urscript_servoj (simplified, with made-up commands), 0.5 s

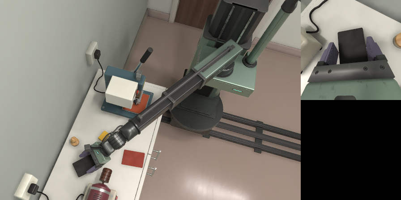R joints 32 189 189 -18 -35 -158, 819 -519 37, 60 -58 -55, -70 -72 0, 73. Torso joints 467. Base. Camera 1088 -268 1269, -48 -5 -87, -27 96 10
servoj([0.5588, 0.189, 0.189, -0.3116, -0.6150, -2.7625])
rq_move(57)
set_torso([0.467])
set_base([0.000, 0.000, 0.0000])

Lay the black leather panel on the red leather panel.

servoj([0.4351, 0.147, 0.147, -0.7257, -0.8370, -2.2197])
rq_move(71)
set_torso([0.468])
set_base([0.000, 0.000, -0.0001])
